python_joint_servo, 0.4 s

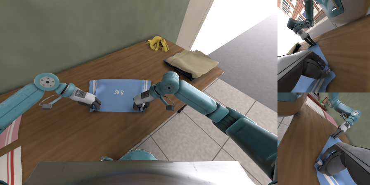R joints 50 26 -55 115 64 -77 -22, 391 -15 815, 0 0 -100, 2 100 0, 9, tips 15 34 124, 21 67 125, 4 49 125. L joints 32 59 -28 114 92 -76 -57, 395 246 816, 1 0 -100, 1 100 0, 7, tips 15 -40 125, 21 -67 125, 4 -56 126. Torso joints 236. Base. Head 0 55. Camera 169 0 1279, 57 0 -82, 0 -100 0
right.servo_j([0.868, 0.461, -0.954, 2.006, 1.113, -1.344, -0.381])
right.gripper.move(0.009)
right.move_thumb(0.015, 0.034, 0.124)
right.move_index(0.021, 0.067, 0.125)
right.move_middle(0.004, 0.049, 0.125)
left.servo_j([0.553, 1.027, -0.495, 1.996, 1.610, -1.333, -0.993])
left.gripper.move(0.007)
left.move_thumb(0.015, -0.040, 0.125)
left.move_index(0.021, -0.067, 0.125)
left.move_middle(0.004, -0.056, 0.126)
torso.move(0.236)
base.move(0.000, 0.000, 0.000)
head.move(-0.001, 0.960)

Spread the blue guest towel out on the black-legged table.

right.servo_j([0.863, 0.462, -0.956, 2.002, 1.112, -1.339, -0.386])
right.gripper.move(0.000)
right.move_thumb(0.020, 0.073, 0.104)
right.move_index(0.020, 0.044, 0.117)
right.move_middle(0.005, 0.037, 0.118)
left.servo_j([0.550, 1.024, -0.498, 1.990, 1.610, -1.332, -0.999])
left.gripper.move(0.000)
left.move_thumb(0.019, -0.073, 0.109)
left.move_index(0.020, -0.047, 0.119)
left.move_middle(0.005, -0.046, 0.121)
